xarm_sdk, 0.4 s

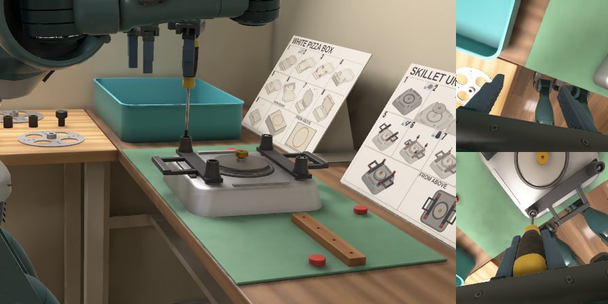R 398 33 1042, 0 0 -100, -54 -84 0, 29. L 401 296 1011, 1 -1 -100, 0 -100 1, 80. Base. Camera -233 -1226 1241, 49 84 -25, 87 -49 6
right.set_servo_cartesian([398.1, 32.9, 1041.8, -179.7, -0.1, -32.9])
right.set_gripper_position(223)
left.set_servo_cartesian([400.8, 295.9, 1010.6, 179.5, -0.7, -0.2])
left.set_gripper_position(620)
base.move(0.0, 0.0, 0.0)

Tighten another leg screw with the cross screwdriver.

right.set_servo_cartesian([397.0, 33.3, 1040.2, -180.1, -0.1, 20.6])
right.set_gripper_position(1)
